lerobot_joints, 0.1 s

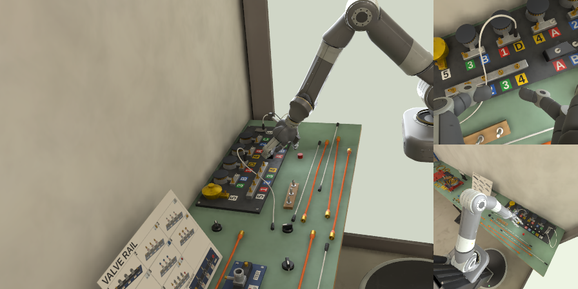R joints -10 37 -10 119 20 -7 103, 662 -16 125, 51 -10 -85, -41 -90 -13, 44, tips 0 -35 158, 30 125 156, 0 32 161, -30 124 157. Torso joints 877. Base. Camera 272 1548 1019, 33 -82 -46, -94 -32 -12
{"j1.pos": -10.4, "j2.pos": 36.7, "j3.pos": -10.1, "j4.pos": 119.0, "j5.pos": 20.4, "j6.pos": -6.7, "j7.pos": 102.8, "grip.pos": 29, "thumb_x.pos": 0.0, "thumb_y.pos": -35.1, "thumb_z.pos": 158.1, "index_x.pos": 30.3, "index_y.pos": 125.3, "index_z.pos": 156.5, "middle_x.pos": 0.0, "middle_y.pos": 32.3, "middle_z.pos": 160.5, "ring_x.pos": -30.3, "ring_y.pos": 124.1, "ring_z.pos": 157.3, "t1.pos": 877.3, "forward.pos": 0.0, "left.pos": 0.0, "turn_left.pos": 0.0}

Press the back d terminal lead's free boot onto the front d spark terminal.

{"j1.pos": -11.6, "j2.pos": 33.9, "j3.pos": -8.1, "j4.pos": 119.5, "j5.pos": 21.8, "j6.pos": 4.8, "j7.pos": 103.5, "grip.pos": 29, "thumb_x.pos": 0.0, "thumb_y.pos": -35.6, "thumb_z.pos": 158.6, "index_x.pos": 30.3, "index_y.pos": 124.0, "index_z.pos": 157.1, "middle_x.pos": 0.0, "middle_y.pos": 32.3, "middle_z.pos": 160.5, "ring_x.pos": -30.3, "ring_y.pos": 124.4, "ring_z.pos": 157.0, "t1.pos": 877.3, "forward.pos": 0.0, "left.pos": 0.0, "turn_left.pos": 0.0}
